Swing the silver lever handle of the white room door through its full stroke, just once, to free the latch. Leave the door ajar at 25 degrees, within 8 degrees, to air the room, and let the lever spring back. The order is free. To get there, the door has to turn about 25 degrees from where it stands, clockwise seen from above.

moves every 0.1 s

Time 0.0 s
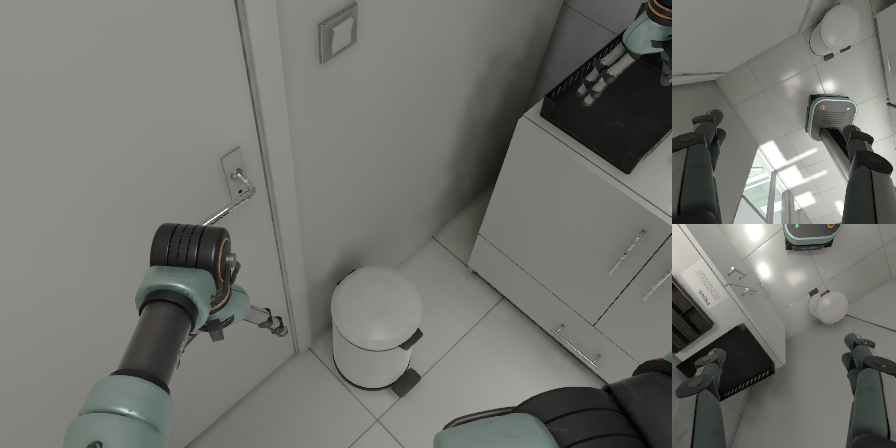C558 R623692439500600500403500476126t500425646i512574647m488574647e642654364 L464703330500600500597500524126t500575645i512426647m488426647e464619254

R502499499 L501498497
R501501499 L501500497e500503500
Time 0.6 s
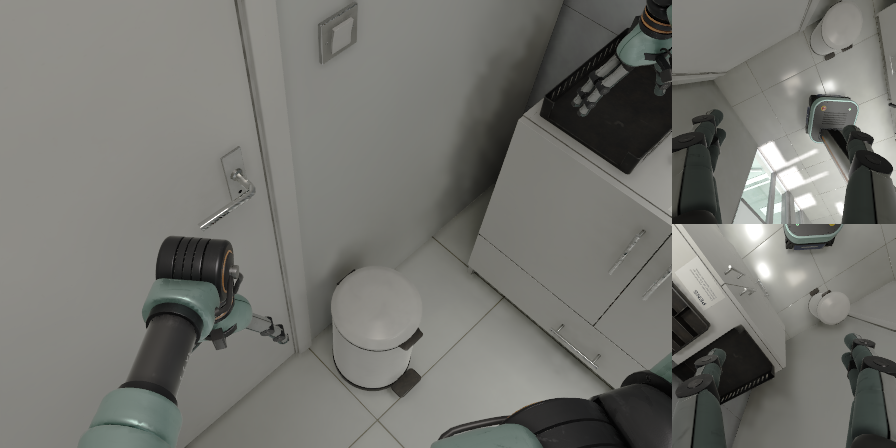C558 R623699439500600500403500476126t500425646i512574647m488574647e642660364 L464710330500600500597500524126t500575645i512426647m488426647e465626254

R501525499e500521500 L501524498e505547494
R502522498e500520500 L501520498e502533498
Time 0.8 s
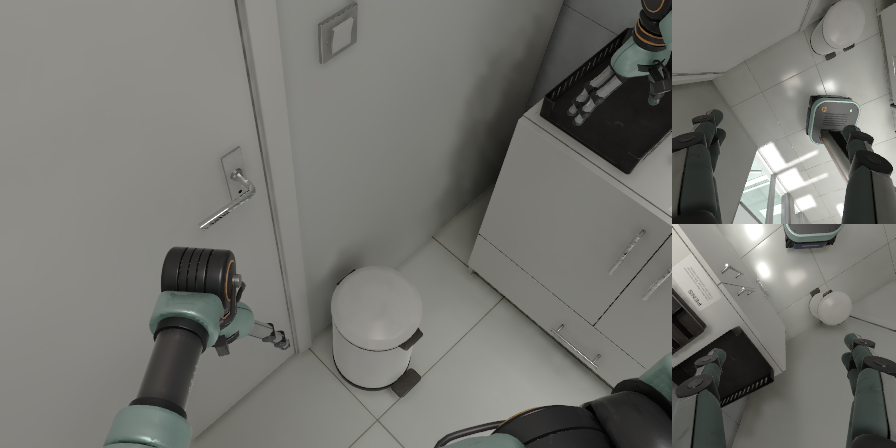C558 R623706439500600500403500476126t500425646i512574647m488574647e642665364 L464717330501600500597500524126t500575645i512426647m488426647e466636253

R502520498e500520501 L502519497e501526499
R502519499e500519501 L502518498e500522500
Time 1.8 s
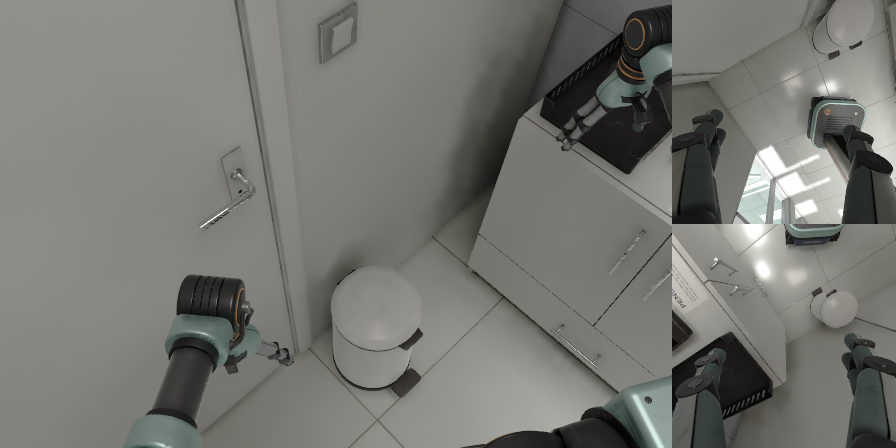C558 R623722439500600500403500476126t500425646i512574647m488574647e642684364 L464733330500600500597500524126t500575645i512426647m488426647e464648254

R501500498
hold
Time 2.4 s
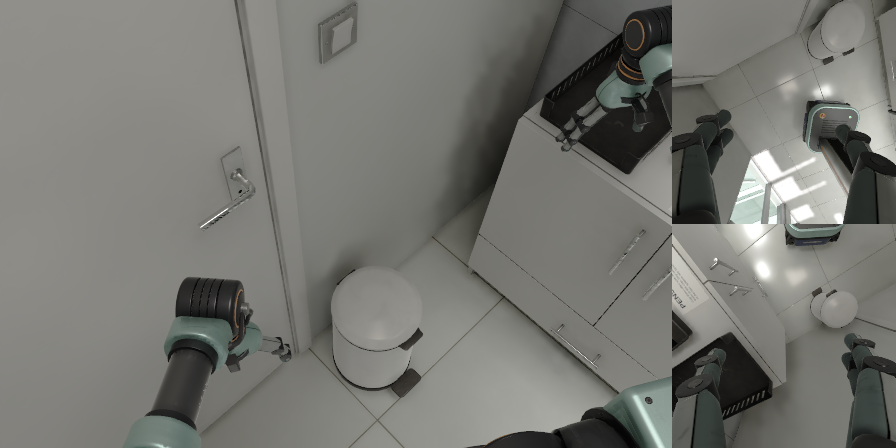C558 R623722439500600500403500476126t500425646i512574647m488574647e642683364 L466733333504600505596495526112t500565646i512436647m488436647e464648254

L510504519513495492500t500492500i500511500m500511500e501515496
L511506524516493491500t500493500i500511500m500511500e503523494
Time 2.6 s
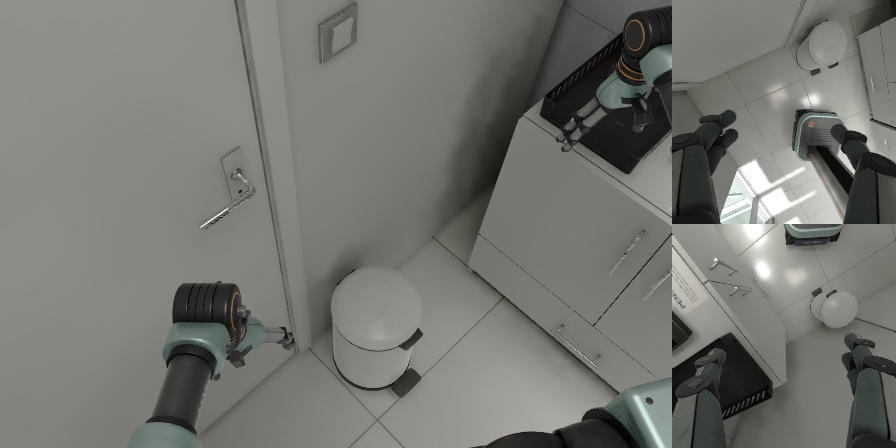C558 R623722439500600500403500476126t500425646i512574647m488574647e642684364 L468735338510598516595486529102t500561646i512442647m488442647e465651254

L511505527518492490500t500494500i500511500m500511500e504526494
L511503528518491489500t500494500i500511500m500511500e506526493
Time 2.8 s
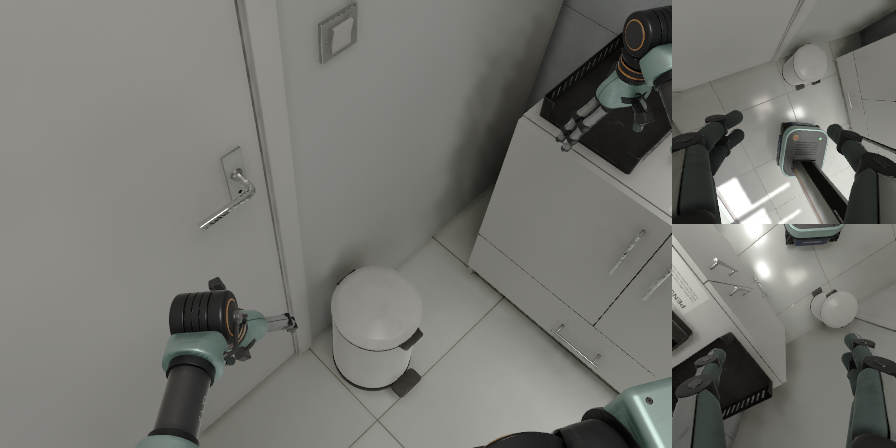C558 R623722439500600500403500476126t500425646i512574647m488574647e642683364 L470736343515595526592477532093t500557646i512447647m488447647e466656252

L509501528518491490500t500494500i500511500m500511500e507526494
L508500528519490490500t500493500i500511500m500511500
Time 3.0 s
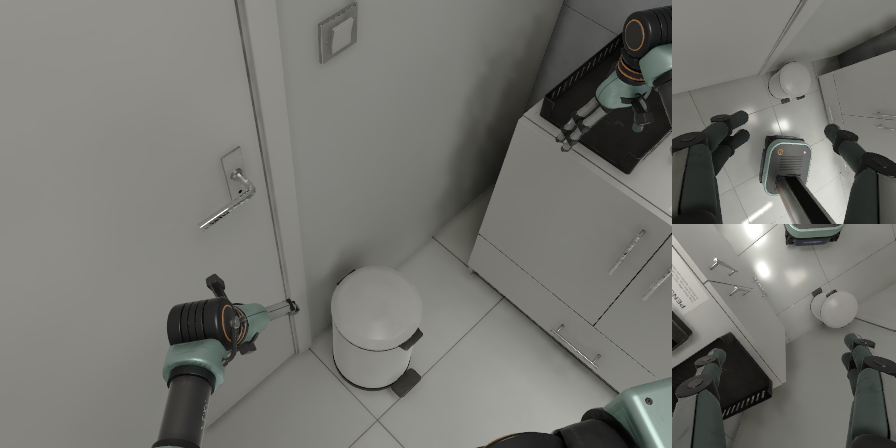C558 R623723439500600500403500476126t500425646i512574647m488574647e642684364 L472737352521588543586462535081t500553646i512455647m488455647e467661251

L507498527519490490500t500492500i500511500m500511500
L505497524518489491500t500491500i500505500m500505500
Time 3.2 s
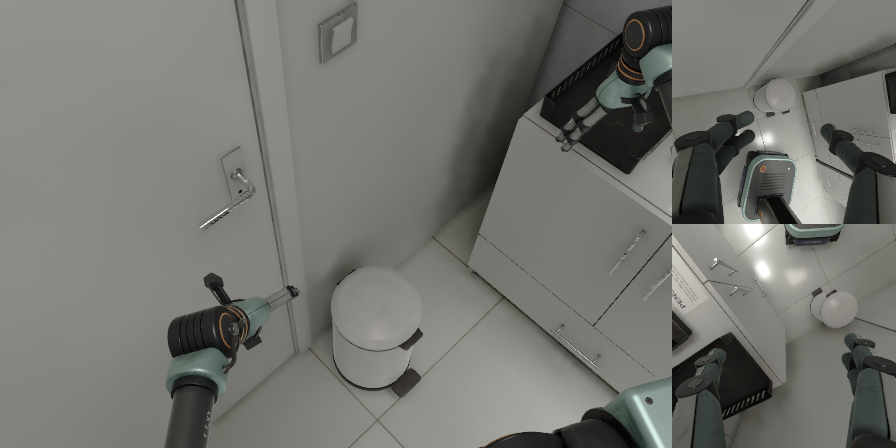C558 R623722439500600500403500476126t500425646i512574647m488574647e642684364 L473736358524579557580451535071t500549646i512461647m488461647e469666250

L504496523518488492500t500491500i500505500m500505500
L502495521518488492500t500491500
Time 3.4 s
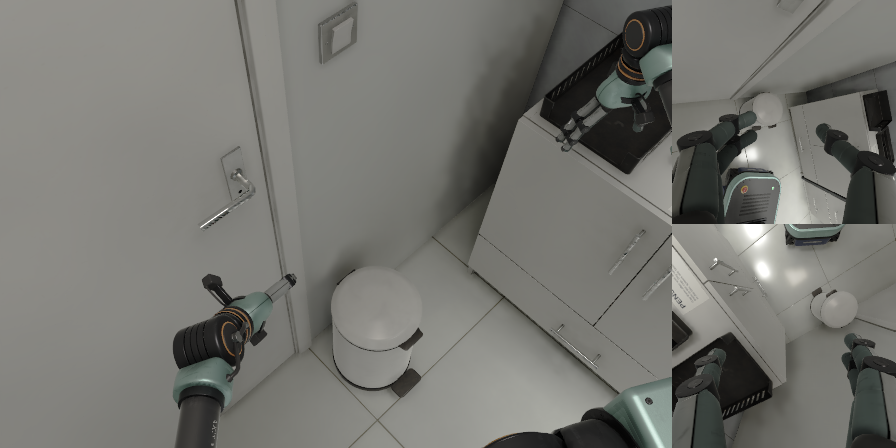C558 R623722439500600500403500476126t500425646i512574647m488574647e642684364 L474735364523569569573441535064t500543646i512463647m488463647e471670248

L501494520518488492500t500500499i500501500m500501500
L500494518518487492500t500494499i500508499m500508499
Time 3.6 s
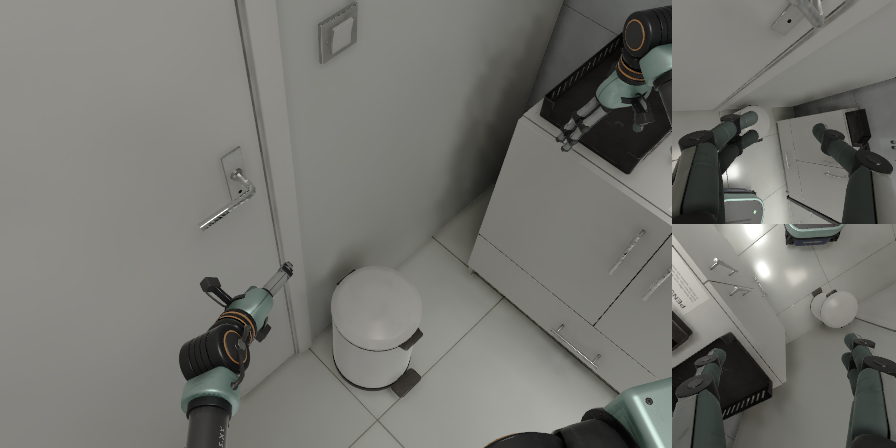C558 R623722439500600500403500476126t500425646i512574647m488574647e642684364 L474734369520558579565432533061t500542646i512464647m488464647e473676247

L499493516517486492500t500496500i500501500m500501500
L498493513516486493500t500492499i500505499m500505499
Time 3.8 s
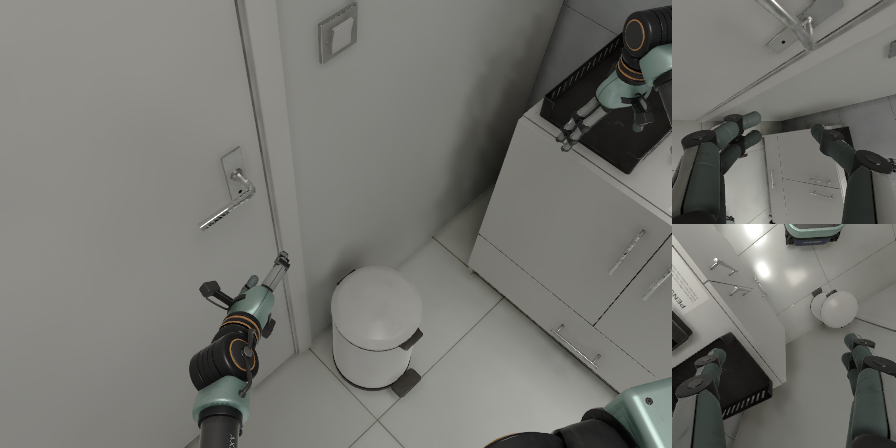C558 R623722439500600500403500476126t500425646i512574647m488574647e642684364 L473732373514546588558424531054t500538645i512467647m488467647e476681246

L497493513516485493500t500498500i500497500m500497500
L496493511516485493500
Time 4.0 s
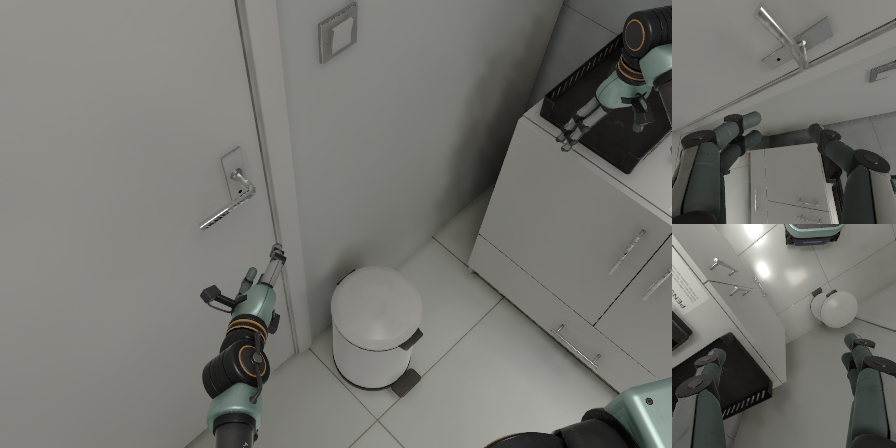C558 R623722439500600500403500476126t500425646i512574647m488574647e642684364 L472731376506535593550418527052t500536645i512467646m488467646e481687245

L496493510516484493500
L496494508514483493500
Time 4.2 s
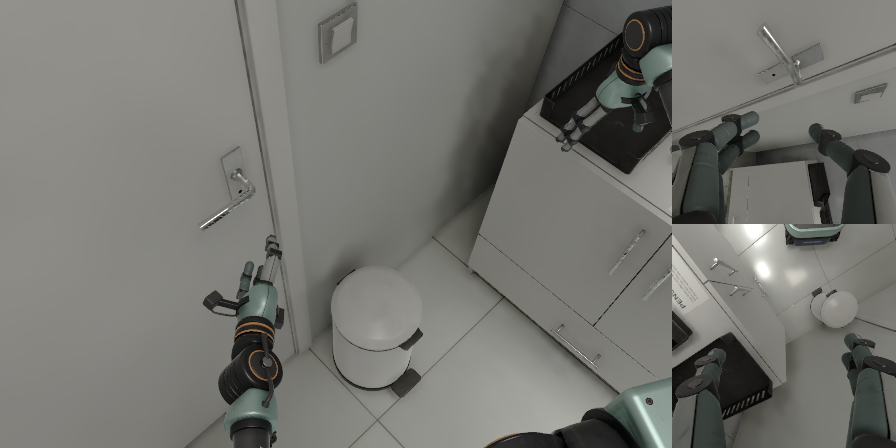C558 R623722439500600500403500476126t500425646i512574647m488574647e642684364 L471730378499526596544413524054t500536645i512465646m488465646e486694245

L496494506514483493500
L496494505514483492500
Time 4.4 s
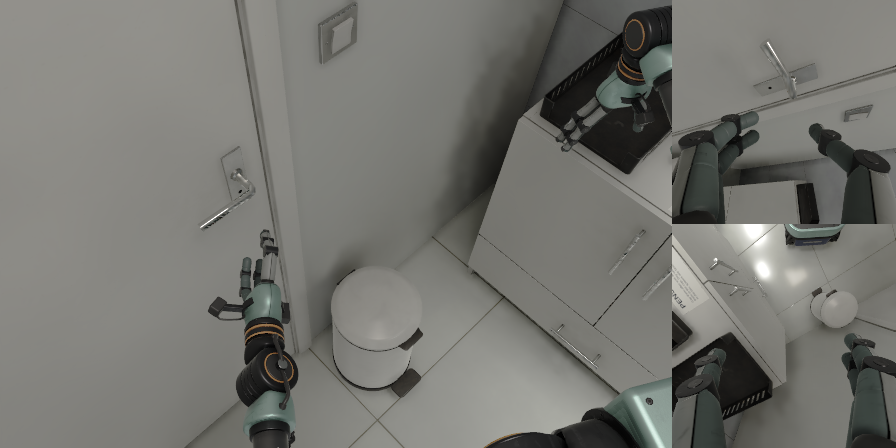C558 R623722439500600500403500476126t500425646i512574647m488574647e642684364 L469728380484514598534408519055t500536645i512465646m488465646e492700246

L496494504512483492500
L495496502511482493500
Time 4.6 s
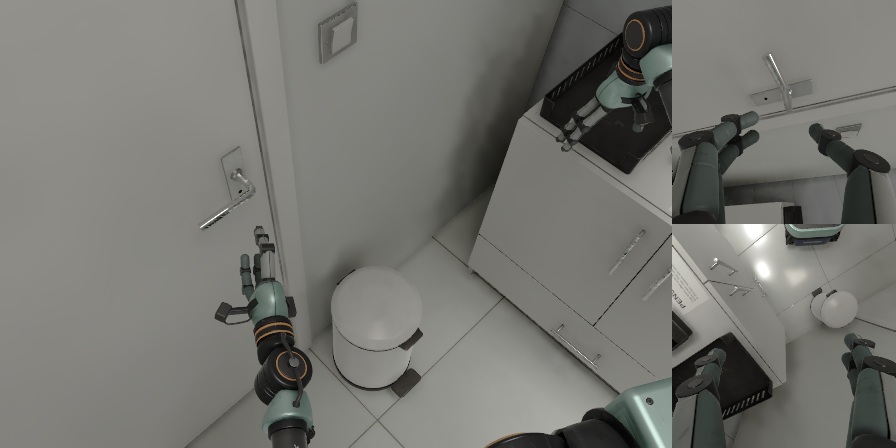C558 R623722439500600500403500476126t500425646i512574647m488574647e642684364 L467727380472507596526404514055t500536645i512465646m488465646e498706247

L495497502511481492500
L497498501510481491500
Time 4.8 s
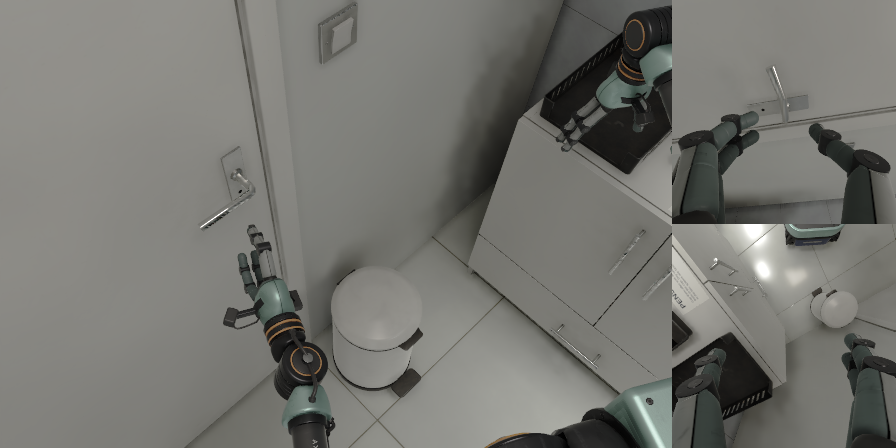C558 R623722439500600500403500476126t500425646i512574647m488574647e642684364 L466727381459502591518402510055t500536645i512465646m488465646e505711250

L498499499509481491500
L499500498508482492500
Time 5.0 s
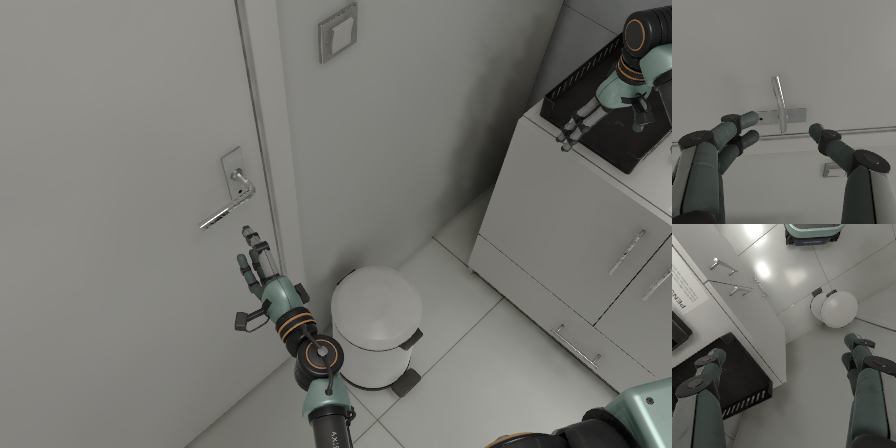C558 R623722439500600500403500476126t500425646i512574647m488574647e642684364 L465727381449500586511401506055t500536645i512465646m488465646e512715253

L500501498506484493500
L501502498505487493500
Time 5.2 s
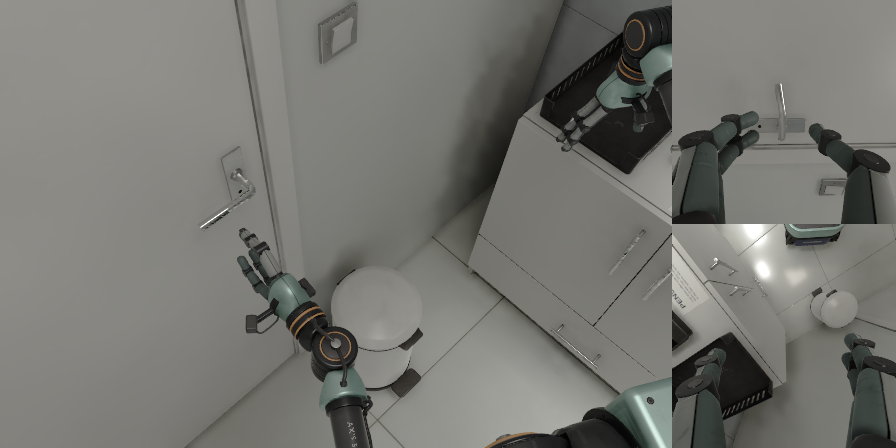C558 R624722439500600500403500476126t500425646i512574647m488574647e642684364 L465727380437499578504400502055t500536645i512465646m488465646e518718257

L501502498503491495500
L501501498501495497500
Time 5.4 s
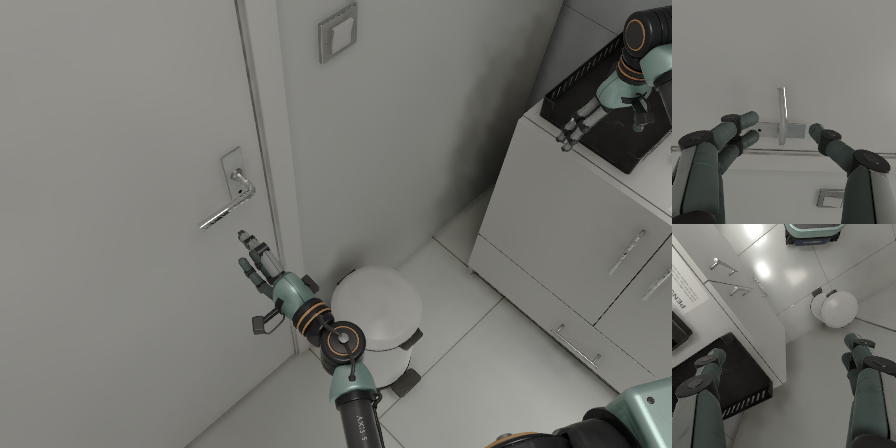C558 R624723439500600500403500476126t500425646i512574647m488574647e642684364 L465728380433500574500400500055t500536645i512465646m488465646e522720259

L501499498
hold
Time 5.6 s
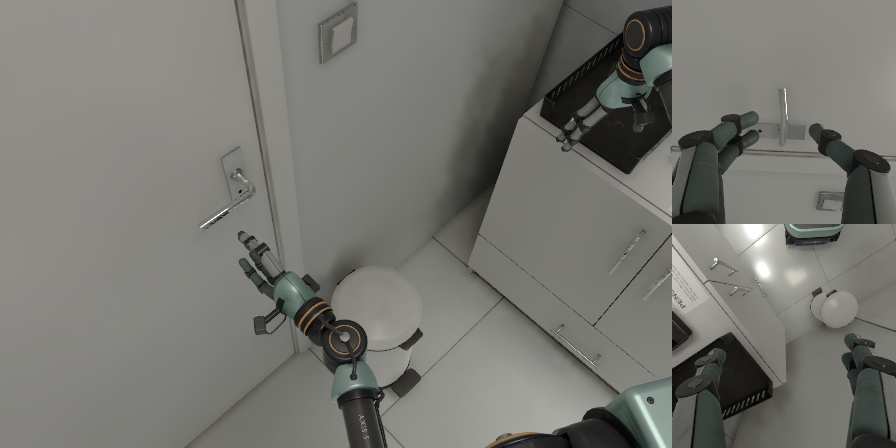C558 R623722439500600500403500476126t500425646i512574647m488574647e642684364 L465728380432500573500400500055t500536645i512465646m488465646e523720259

hold
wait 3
L500498499
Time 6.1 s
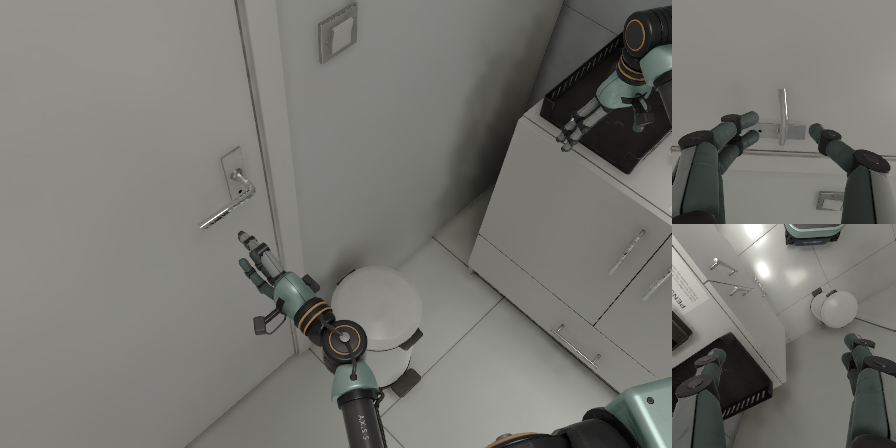C558 R624723439500600500403500476126t500425646i512574647m488574647e642684364 L465728380432500573500400500055t500536645i512465646m488465646e523720259

hold
L501498498
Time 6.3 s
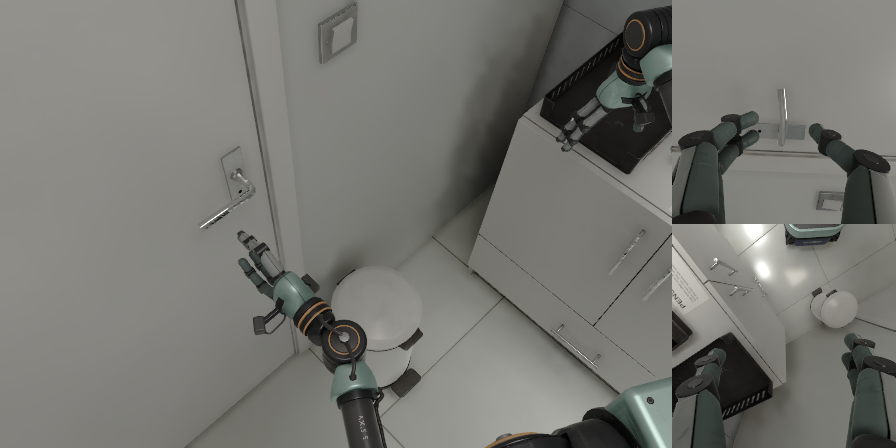C558 R624722439500600500403500476126t500425646i512574647m488574647e642684364 L465728380432500573500400500055t500536645i512465646m488465646e522720259

hold
hold
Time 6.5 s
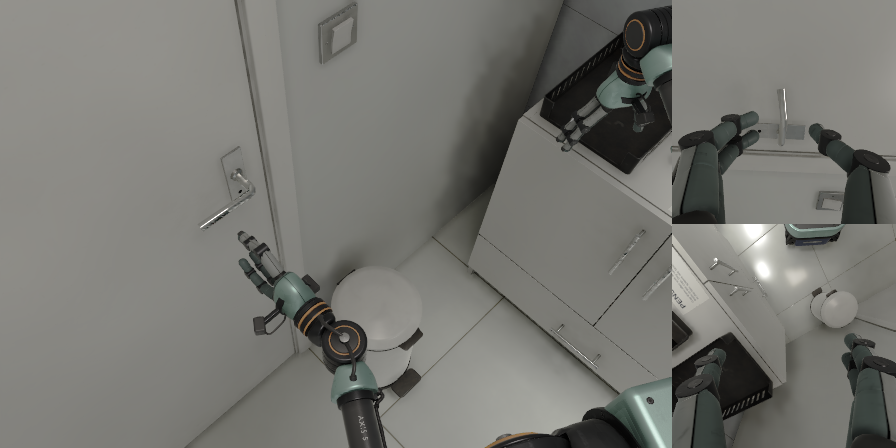C558 R624722439500600500403500476126t500425646i512574647m488574647e642684364 L465728379432500573500400500055t500536645i512465646m488465646e522720259

L492499509t500495500i500505500m500505500
L484499518
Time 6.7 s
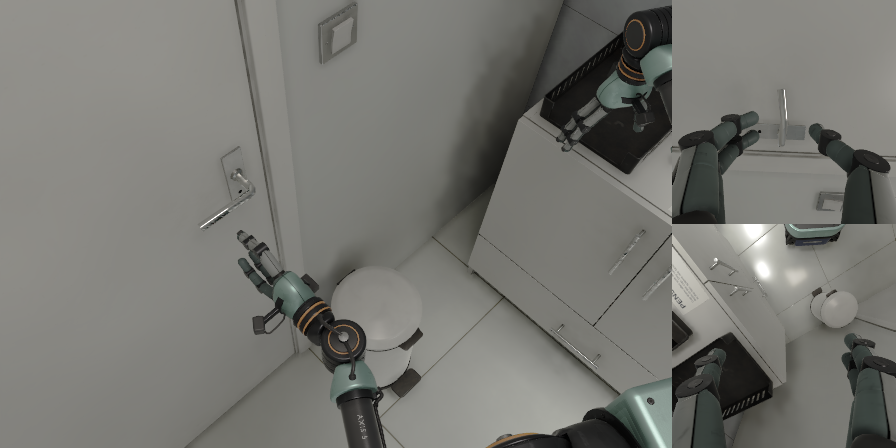C558 R624722439500600500403500476126t500425646i512574647m488574647e642684364 L464728380432500573500400500055t500536645i512465646m488465646e522720261

L478499525
L475499528t500495500i500505500m500505500
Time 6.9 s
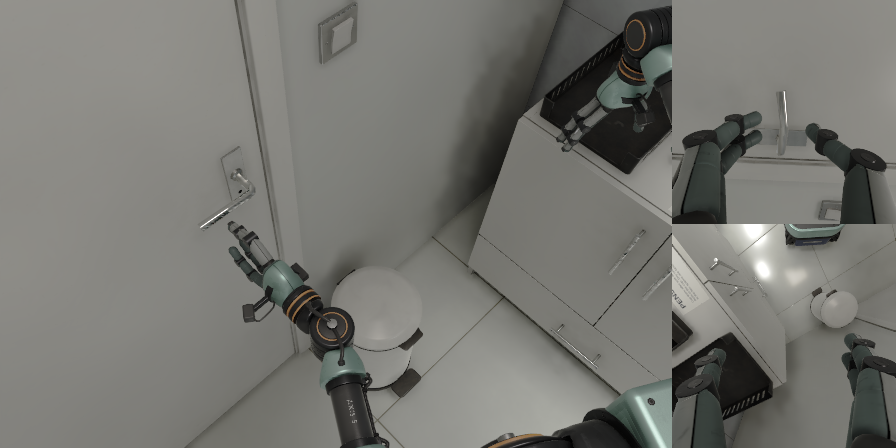C558 R624722439500600500403500476126t500425646i512574647m488574647e642684364 L460728385432500573500400500048t500533645i512468647m488468647e519719267

L475499527t500495500i500505500m500505500
L478499523t500495500i500505500m500505500
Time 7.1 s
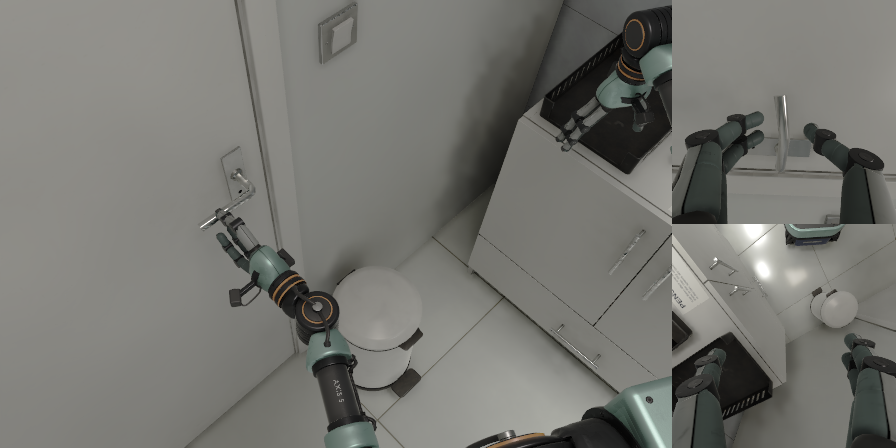C558 R623723439500600500403500476126t500425646i512574647m488574647e642684364 L453728393432500573500400500042t500530645i512471647m488471647e516718274

L482498519t500495500i500505500m500505500
L486498515t500495500i500505500m500505500
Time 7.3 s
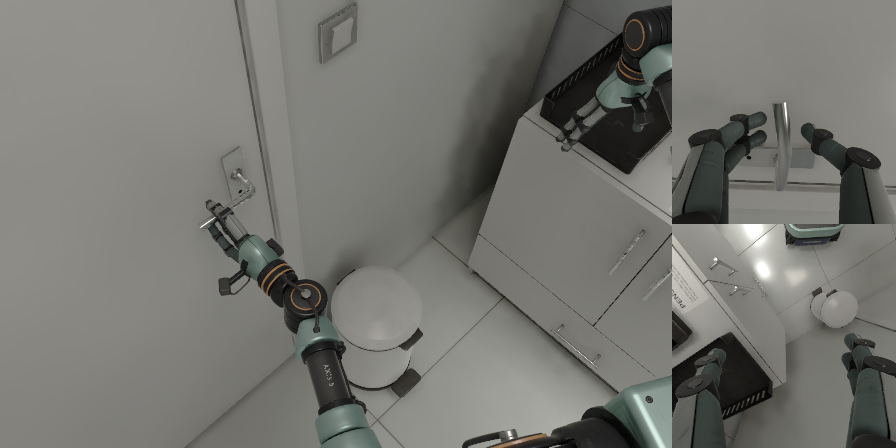C558 R623723439500600500403500476126t500425646i512574647m488574647e642684364 L449728397432500573500400500037t500527645i512473646m488473646e514717280

L491500510t500495500i500505500m500505500
L494502506t500495500i500505500m500505500
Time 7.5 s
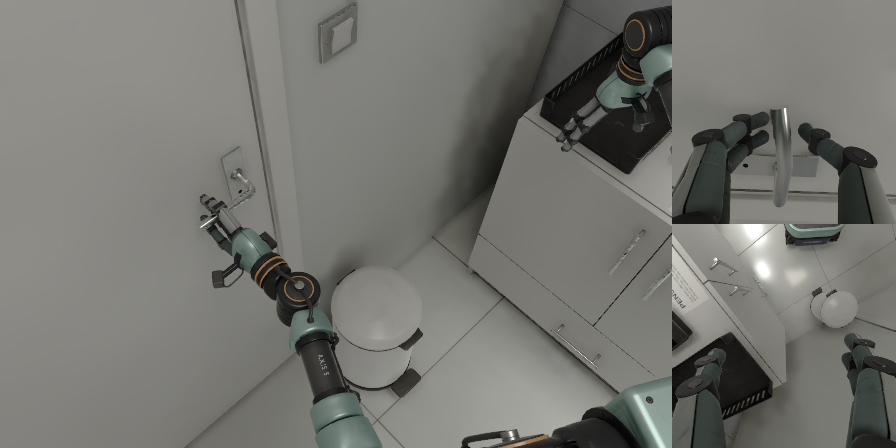C558 R623722439500600500403500476126t500425646i512574647m488574647e642684364 L446728400432500574500400500030t500524645i512477646m488477646e513716283

L497503503t500495500i500505500m500505500
L499505501501500500500t500495500i500505500m500505500
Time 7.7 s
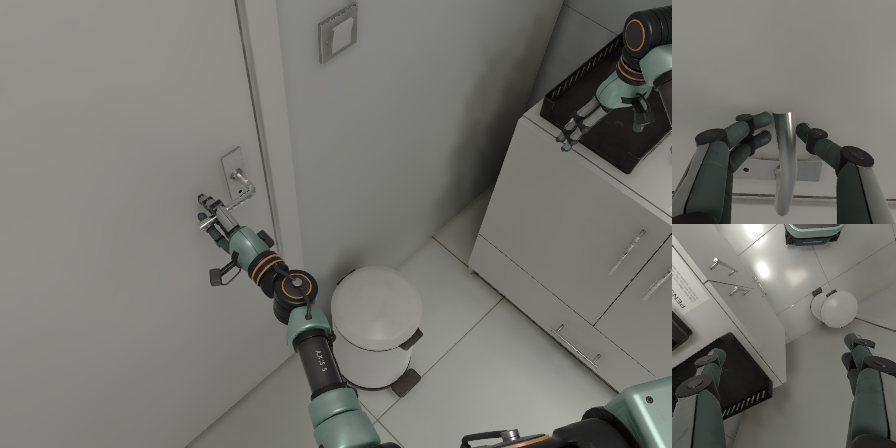C558 R623723439500600500403500476126t500425646i512574647m488574647e642684364 L445729401432500573500400500026t500522645i512479646m488479646e513715285

L501507500502500499500t500495500i500505500m500505500
L502510499504500496500t500495500i500505500m500505500
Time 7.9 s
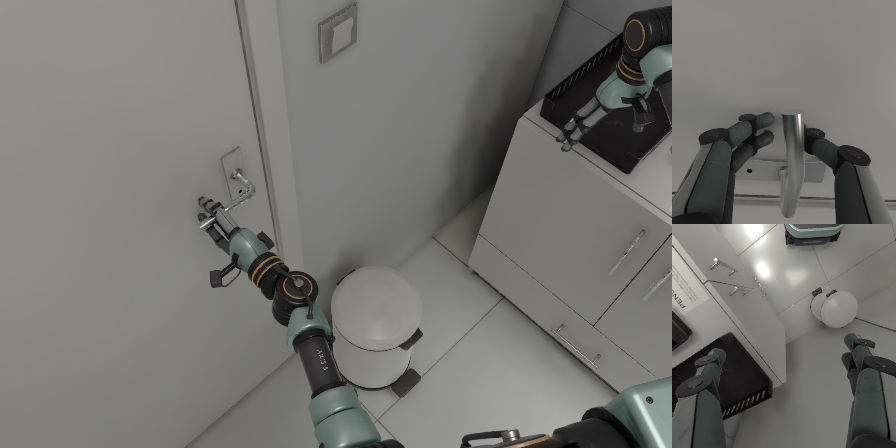C558 R623722439500600500403500476126t500425646i512574647m488574647e642684364 L445731402432500573499400499019t500518645i512482646m488482646e514715286

L503510500506500493500t500495500i500505500m500505500
L503510501508500491500t500500501i500505500m500505500
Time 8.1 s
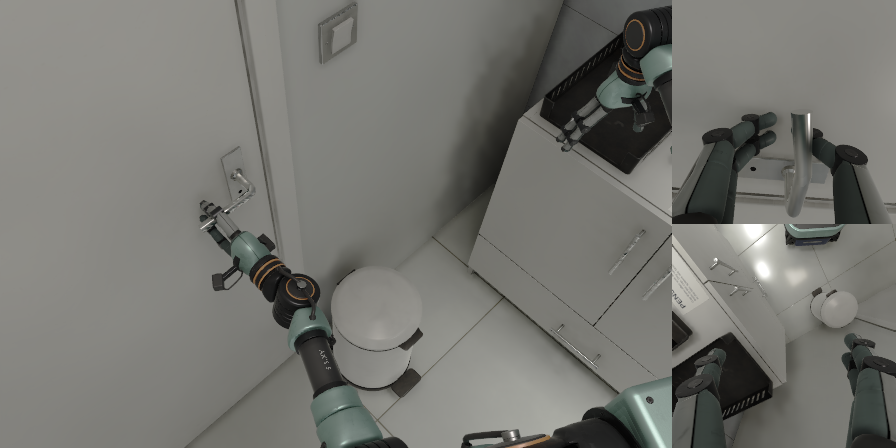C558 R624722439500600500403500476126t500425646i512574647m488574647e642684364 L445733402432500573496400496016t500517646i512484647m488484647e514715287

L504512502510500489500t500501500i500505500m500505500
L506513503512500488500i500505500m500505500
